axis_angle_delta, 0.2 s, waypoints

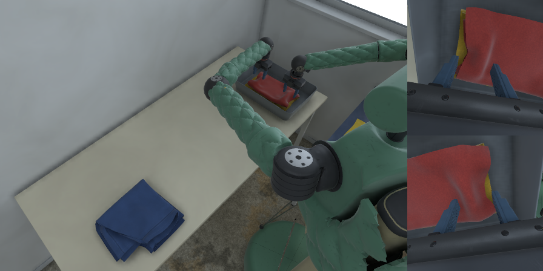R 747 -154 84, 0 0 -100, -86 -51 0, 58. L 935 -41 84, 0 0 -100, -86 -51 0, 58. Base. Camera -229 594 1219, 57 -14 -81, -24 -97 -1

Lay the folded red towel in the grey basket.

right position: -0.2 0.0 3.3; rotation: -0.21 0.98 0.00 0.2
left position: 0.0 0.1 3.3; rotation: 0.40 0.78 -0.48 0.1
base: 0.0 0.0 0.0
